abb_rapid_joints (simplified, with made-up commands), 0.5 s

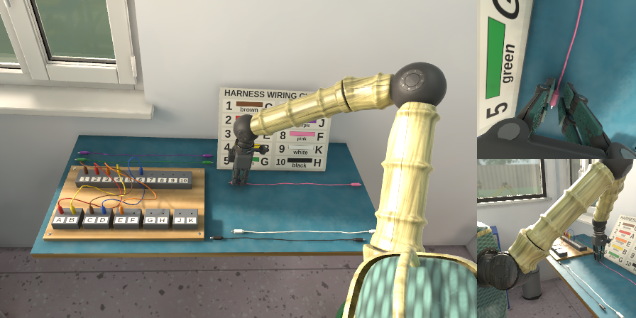R joints 160 42 -4 113 -50 -51 -22, 622 -490 30, 1 0 -100, -62 79 0, 18. Torso joints 464. Base. Camera 204 245 931, 37 -62 -69, -81 -58 10
MoveAbsJ [160.0,41.8,-3.6,112.7,-50.3,-51.1,-22.4], v10, fine, tool0;
g_MoveTo 18.0;
Set_torso [464.3];
Set_base [0.0,0.0,0.0];

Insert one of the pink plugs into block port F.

MoveAbsJ [159.1,42.1,-3.5,112.9,-51.1,-50.2,-21.8], v20, fine, tool0;
Set_base [0.0,0.1,0.0];
